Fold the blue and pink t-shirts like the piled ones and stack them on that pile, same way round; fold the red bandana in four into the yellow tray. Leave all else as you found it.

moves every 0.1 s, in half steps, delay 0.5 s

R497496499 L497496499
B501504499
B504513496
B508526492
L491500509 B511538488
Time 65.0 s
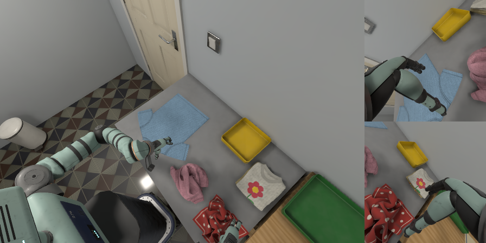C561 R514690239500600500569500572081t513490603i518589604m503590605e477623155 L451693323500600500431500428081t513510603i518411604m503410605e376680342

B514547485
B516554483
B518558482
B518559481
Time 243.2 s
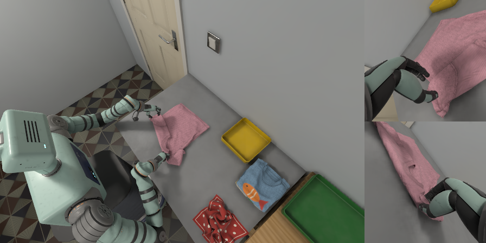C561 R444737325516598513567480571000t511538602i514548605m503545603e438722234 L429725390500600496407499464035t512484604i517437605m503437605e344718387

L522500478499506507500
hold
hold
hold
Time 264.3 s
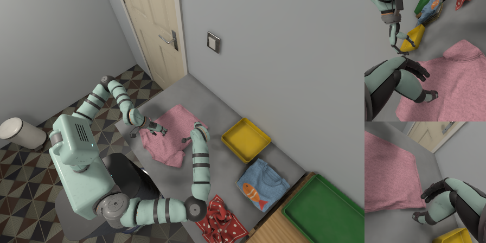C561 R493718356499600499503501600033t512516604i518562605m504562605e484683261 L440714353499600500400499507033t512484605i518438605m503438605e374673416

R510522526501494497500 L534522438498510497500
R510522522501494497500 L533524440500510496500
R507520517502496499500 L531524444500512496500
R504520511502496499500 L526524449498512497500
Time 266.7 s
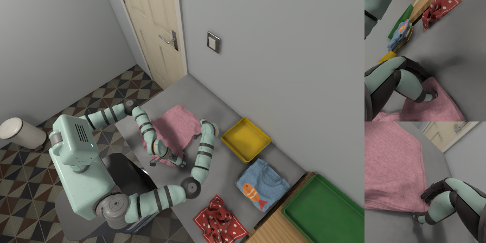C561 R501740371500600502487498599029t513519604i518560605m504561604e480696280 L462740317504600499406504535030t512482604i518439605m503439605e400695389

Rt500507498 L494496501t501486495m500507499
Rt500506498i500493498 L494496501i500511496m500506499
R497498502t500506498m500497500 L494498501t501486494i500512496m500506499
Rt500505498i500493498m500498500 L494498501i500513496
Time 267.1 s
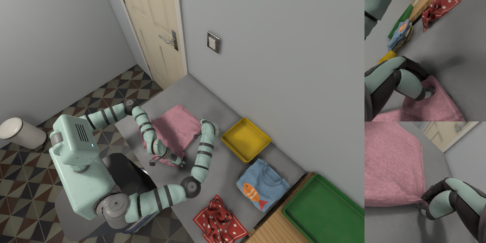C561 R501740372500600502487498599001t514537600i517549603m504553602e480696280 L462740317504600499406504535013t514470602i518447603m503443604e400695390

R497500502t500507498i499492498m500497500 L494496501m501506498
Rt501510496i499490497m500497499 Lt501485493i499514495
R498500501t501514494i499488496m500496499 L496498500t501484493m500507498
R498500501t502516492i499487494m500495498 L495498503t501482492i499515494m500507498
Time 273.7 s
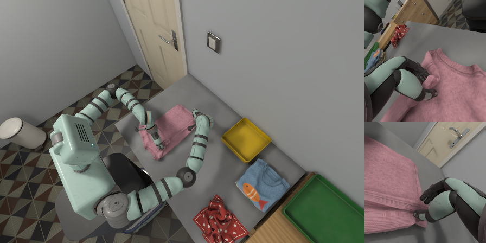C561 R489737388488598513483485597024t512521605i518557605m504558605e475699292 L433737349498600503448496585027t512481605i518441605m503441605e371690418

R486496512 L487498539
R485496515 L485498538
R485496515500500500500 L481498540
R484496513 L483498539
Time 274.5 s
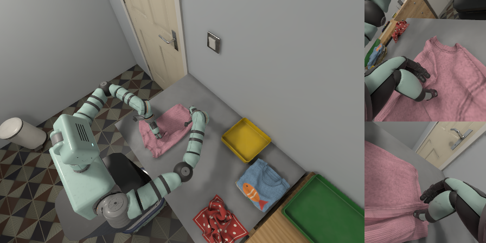C561 R484737395488598513483485597024t512521605i518557605m504558605e472698297 L429737365498600503448497585028t512481605i518441605m503441605e359690423

R493480483494504494500 L504484520500484500500
R493470474493504492500t500498500i500502500m500502500 L506476519499480498500
R491464464492504493500m500501500 L506470519499480498500
R491456455492504493500m500501500 L508464518499480498500t500501500
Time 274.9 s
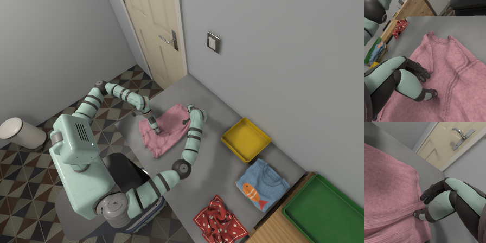C561 R482737397489599512483486598024t512521605i518557605m504558605e470698300 L427737374498600502447497585028t512481605i518441605m503441605e352689424

R491450448492504493500i500501500 L508460518499480498500
R492446440493504495500t500499500i500501500m500501500 L510456517499480498500
R491440434493504495500m500501500 L511452517499480498500
R495452446494502497500 L510460510499484498500
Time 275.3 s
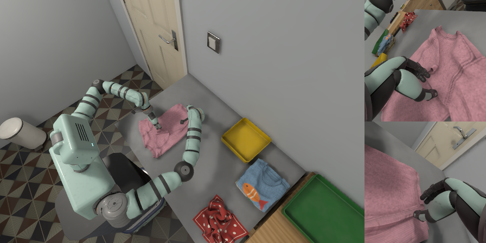C561 R481732392494600507485492599027t512520605i518559605m504559605e475693295 L428733379499600501435498576029t512481605i518440606m503440605e348686425

R498476471 L504480503
R498492492498500501500 L500494500
hold
hold
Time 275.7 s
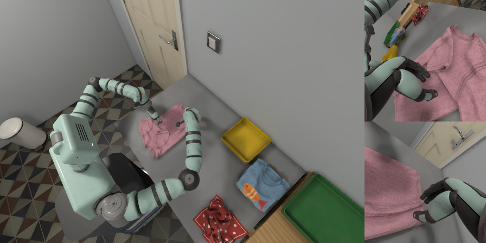C561 R479720380499600502489498599029t512519605i518560605m504560605e480685283 L431724384500600500424500565029t512482605i518440606m503440605e346681426

R490494490 L502496508500496500500
R483490482 L507494517500494500500i500499500m500499500
R479490479 L510494522502494499500
R475492480500498500500t501499500 L512494525502494499500
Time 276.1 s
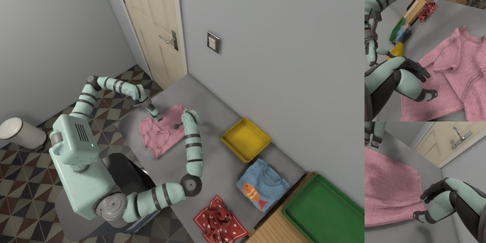C561 R479718376499600500489500599029t512519605i518560605m504560605e481683281 L432721384500600500422500563029t512482605i518440606m503440605e346680426

R472492479 L513494527500492500500
R471492477 L513494527500490500500t501501500
R467492477500498500500 L514494529500490500500
R465494478i500501500m500501500 L516494530500490500500
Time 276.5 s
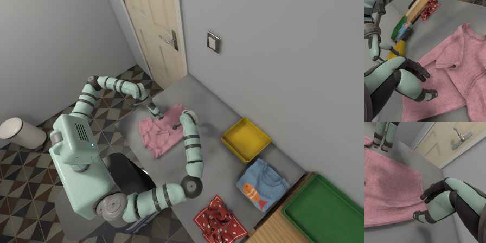C561 R476717374500600500489500599029t512519605i518560605m504560605e482682278 L433721388500600500420500560030t512482605i518439606m503439605e346680426

R464494481498498501500 L518496529502490499500
R463494482 L518496529502490499500t500501500i499499500m500499500
R459494484500498500500 L519496531500488500500
R457496485t500499500 L519496531500488500500i500499500
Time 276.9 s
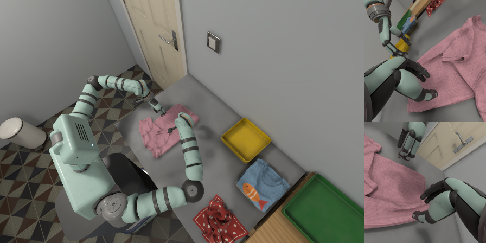C561 R471716370500600500488500599030t513518605i518560605m504560605e483681275 L436720394500600500417500555031t512482605i518439606m503439606e347680426

R458496487 L521496530502488499500
R458496491500498500500 L524496528502486499500
R454500496500496500500 L526500527502486499500
R448502501501494502500e496496521 L530506525501488497500
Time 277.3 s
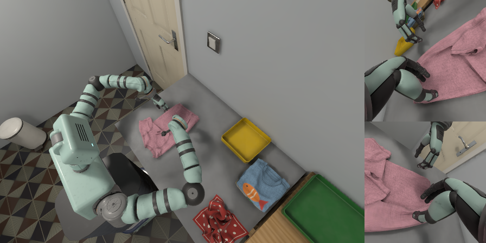C561 R463715366500600500487500599031t513518605i518561605m504561605e483680272 L440720400500600500413500549032t513483605i518439606m503438606e349680425

R440504511 L532512525501488497500
R433508519500496500500 L535518526501486497500
R427512525500494500500 L538522523501486497500
R423514531501494502500 L536526519501486497500
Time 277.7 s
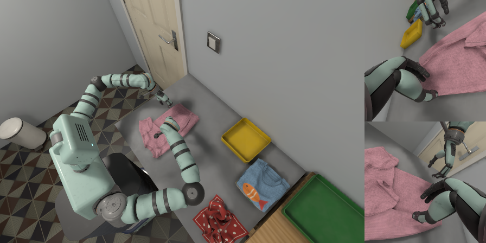C561 R453715364500600500485500599031t513517605i518561605m504561605e483678273 L446720408500600500408500539033t513483605i518438606m503438606e353680425

R423516534501496502500 L532528517500486496500
R424518535502496499500 L527528512500486496500
R425520535502494499500 L518524508501488497500
R432520533503494501500 L511518503501488497500
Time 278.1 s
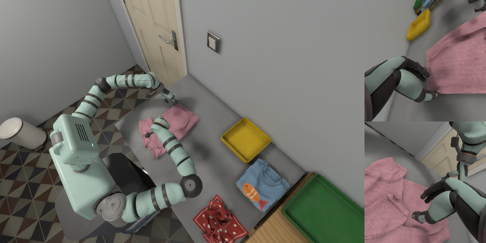C561 R438718369500600500481500598032t513517605i518561605m504561605e481678282 L455725414501600500404501529033t513483605i518438606m503438606e359683423

R439518529503496501500 L504514500
R448518526503496501500 L501512497
R454518523 L499510498
R459520521 L499510498
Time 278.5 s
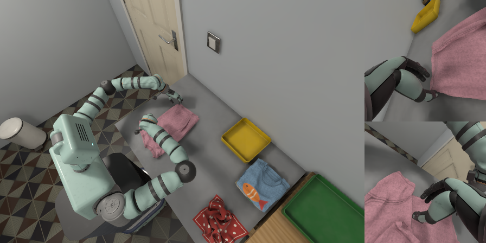C561 R422722377500600500478500597032t513517605i518561605m503561605e474680297 L461731417503600499402503520033t513483605i518438606m503438606e364687421

R463520520 L498510497
R469520517 L498508497e505502497
R474520515 L501506497
R480520509 L501504497
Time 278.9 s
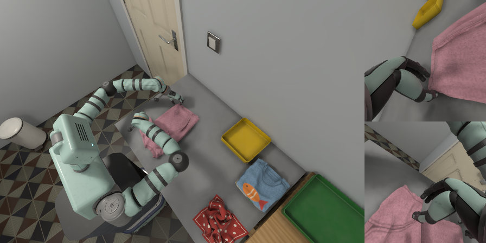C561 R411727383500600501475499597032t513517605i518561605m503561605e469683305 L462735418504600499401504517033t513483605i518438606m503438606e364688421

R489518504 L498506497
R496516500 L498504497
R499514498 L498502497
R500512496500500500500 L500502496
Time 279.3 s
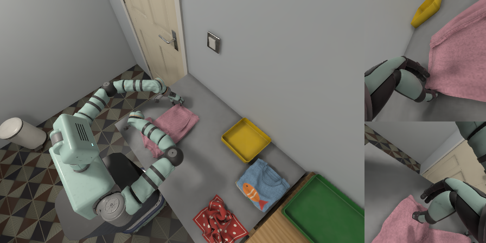C561 R403732388499600501475499597032t513517605i518561605m503561605e462687313 L462737418504600499401504517033t513483605i518438606m503438606e364689421

R500510496
R499508498 L499500498
R499508498 L499500498
R501506497
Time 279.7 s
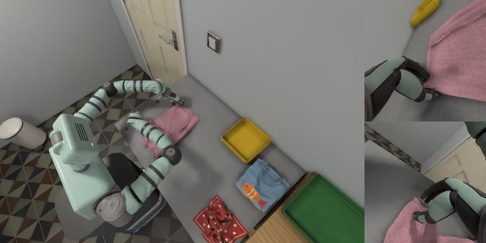C561 R401736389499600502475498597032t513517605i518561605m503561605e460689314 L462739418504600499401504517033t513483605i518438606m503438606e364690421

R501502497
L499502498
Lt499501499
hold
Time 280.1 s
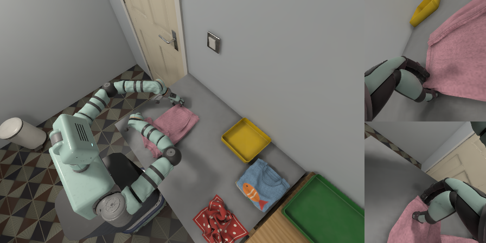C561 R401739389499600501475499597032t513517605i518561605m504561605e460691314 L462740418504600500401504517033t513483605i518438606m503438606e364691420

Ri500499500 Lt500499500i500501500m500501500
Rt500505499i500497499m500498499 L501500497t500494499i500504499m500502499
R500500496t500509498i500494499m500497499 Lt500489499i499507499m500504499
R502500495t501516497i499490498m500495499 L503500496t501482496i499511497m500506498
R502500495t502521494i499487497m500493499 Lt502477493i499514496m501508498
R501498493t502520493i499487496m500492498 L503498496i500512496m501507498
Ri500490497m500493498 Lt501490496i500508498m500505499
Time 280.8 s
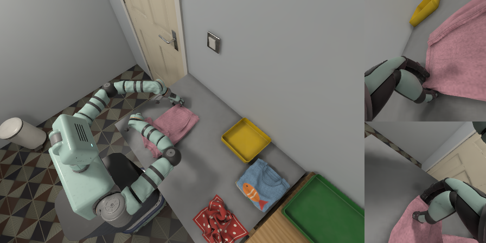C561 R401740389499600501475499597031t513518604i518561605m503561605e460692314 L462740418504600500401504517033t513483604i518438606m503438606e364691420

R499496494t501508498i500493498m500495499 Lt500495499i500505499m500503500
R501496493t501506498 L501496497i500506499m500503500
Rt500506498i500493498 L503496496
R500498496t500506498i500493498m500497500 L503496496m500503500
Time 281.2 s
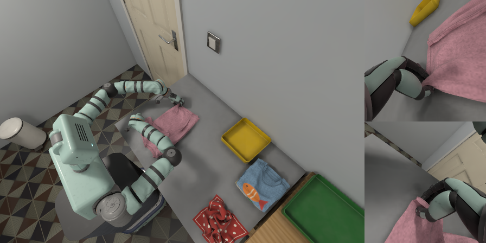C561 R402740389499600501475499597005t514534601i517549603m504555604e460692313 L462740418504600499401504517003t514464600i517451602m504446603e365691420

R500498496 Lt500495499
R501496493t501508497i499491497m500496499 L501498497t500493498i499508498m500503500
Rt501511495i499489496m500495498 L503498496t501489496i499510497m500504499
R502498495t501514494i499487495m500494498 Lt501486493i499513495m500506498
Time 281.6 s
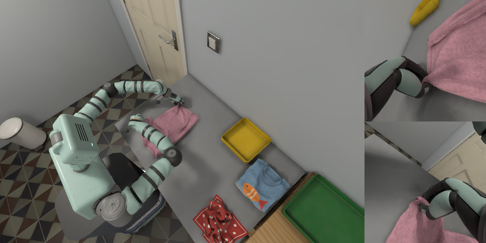C561 R402740388499600501475499597001t514536601i517549604m503551603e461692313 L463740417504600500401504517000t514463600i517451603m504450603e365691420

R502498495t502517492i500486494 L501498497t502484492i500514494m500506497
Rt502518492i500485494m501494498 L501498497t502483492i500515494m500506498
R499498494t502518491m501493497 L503498496
R501498493t502519491i498484493 Lt502482491i499516493m500505498
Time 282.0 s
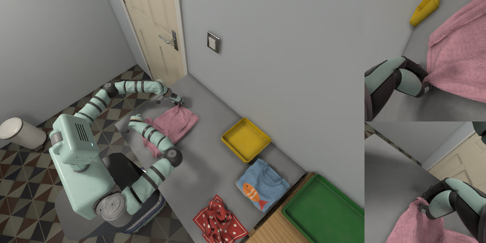C561 R402740387499600501475498597001t514536601i517549604m503549604e461692312 L463740417504600499401504517000t514463601i517451604m504451604e366691420

L501498497m500505498
Rm500493497 Li499517493
Rt503519491i493489495m500492497 Lt501481490
Lm501504498
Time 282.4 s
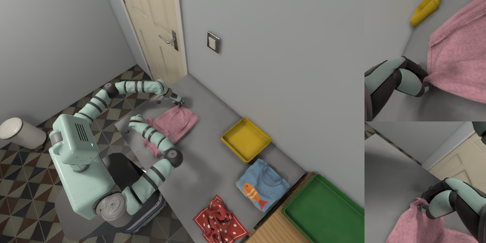C561 R402740387499600501475498597000t514536601i519548604m503549604e462692312 L464740417504600500401504517000t514463601i518452604m504453603e366691420

Ri494488495
Ri498485493m501491496 Li499517492m501505498
Rt505519490i499484492
Lt502480490
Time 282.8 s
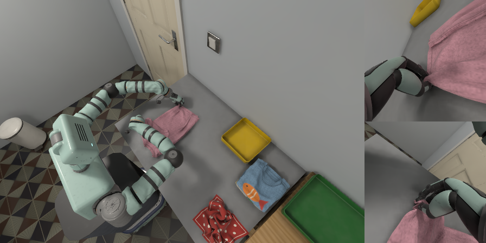C561 R402740386499600501475498597000t513537602i524544603m504548604e462692312 L464740417504600500401504517000t515462602i518452604m503456603e367691419

hold
Ri498484493
R499494498
R500486496501496502500 L499494498
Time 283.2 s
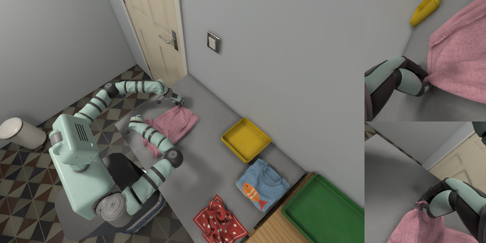C561 R402740386499600501475498597000t510538602i517546605m503548605e462692312 L464740417504600499401504517000t514463602i517452605m504456603e367691419

R502476495503494501500t505520490m500490496 L500490496501500502500
R503468494503492501500i499484492 L502488495502502503500
R505464493502490503500 L502484495504502503500
R509462488502490503500 L502484495504502503500
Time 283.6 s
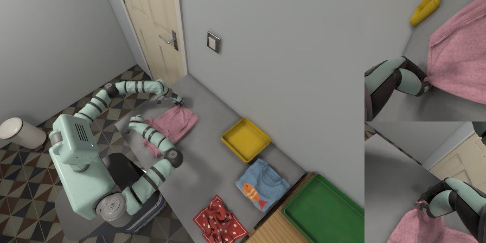C561 R402740386499600501475499597000t511538602i518546605m504549605e462692312 L464740417504600499401504517000t513463602i514452605m504456603e367691419

R514460483504490503500i500483492 L502484492504502503500
R516460480504488503500 L506484490504504503500
R520460475504488503500t506521489m500490495 L508484489504504503500
R526464469504488503500 L508484489504504503500
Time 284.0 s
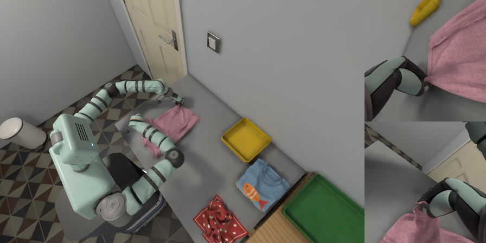C561 R403734385498600503469497595000t510537602i516546605m504548605e464689310 L464738417503600501402502518000t514463602i514452605m504456603e367690419

R529468466504486503500 L508484486505504504500
R531474462504486503500m500490495 L509488483
R535480460505486504500 L511490483504502503500
R538488458505486504500 L512492484505504504500
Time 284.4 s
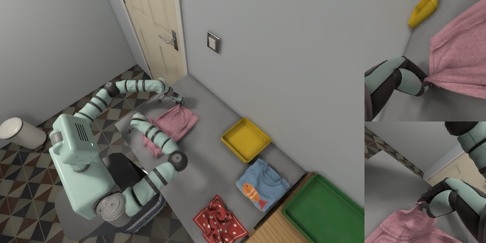C561 R407726382496600505461493592000t511537602i519545605m504548605e469685305 L465736416501600503402500520000t514463602i514452605m504456603e370688418

R538494458504486503500 L512494484503504505500
R537500459504486503500 L511496483503504505500
R535508460505486502500 L510498485505502504500
R532516464505486502500 L508502486504502503500
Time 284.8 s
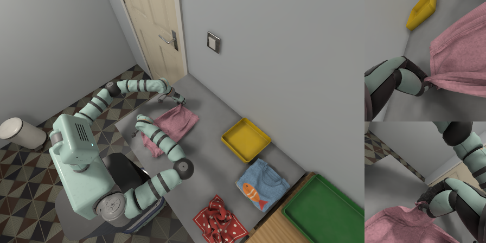C561 R413721375493599508453490588000t511537602i519545605m504548605e474684297 L467734413499600505402498522000t514463602i514452605m504456603e372687417

R530520467504486503500 L507502487504504503500
R524524473503488501500 L506504490504504503500
R519528476503488501500 L506504490504502503500
R514528481503488501500 L504504491502502503500
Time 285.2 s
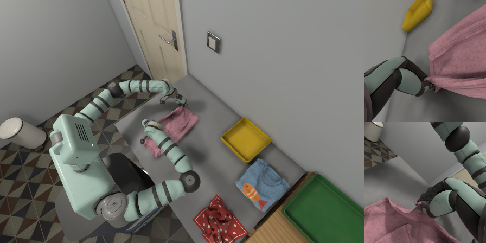C561 R421720366490599511444485582000t511537602i519545605m504548605e480687285 L470733410495600508403493525000t514463602i514452605m504456603e376685415

R512528484504490503500 L502506495502504503500
R508526489505492502500 L500506496504504503500
R503524494504492500500 L500506496
R503522496502492499500 L498504497501500502500
